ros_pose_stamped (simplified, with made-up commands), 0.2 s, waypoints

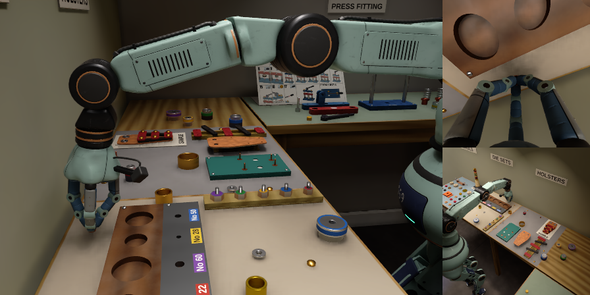R 689 237 32, 14 4 -99, 64 76 12, 0, tips 0 -8 146, 8 4 146, -7 3 147. Base. Camera 379 782 379, 12 -93 -33, -99 -13 0
pose: {position: {x: 0.6889, y: 0.2371, z: 0.0318}, orientation: {x: 0.342, y: 0.937, z: 0.043, w: 0.057}}
gripper: {position: 0.0001}
thumb: {thumb_x: 0.0000, thumb_y: -0.0076, thumb_z: 0.1460}
index: {index_x: 0.0077, index_y: 0.0038, index_z: 0.1465}
middle: {middle_x: -0.0072, middle_y: 0.0033, middle_z: 0.1468}
base: {forward: 0.0000, left: 0.0000, turn_left: 0.000}

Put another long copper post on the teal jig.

pose: {position: {x: 0.6777, y: 0.2217, z: 0.0620}, orientation: {x: 0.340, y: 0.938, z: 0.043, w: 0.055}}
gripper: {position: 0.0000}
thumb: {thumb_x: 0.0000, thumb_y: -0.0052, thumb_z: 0.1451}
index: {index_x: 0.0012, index_y: 0.0006, index_z: 0.1428}
middle: {middle_x: -0.0007, middle_y: 0.0002, middle_z: 0.1431}
base: {forward: 0.0000, left: -0.0001, turn_left: 0.000}
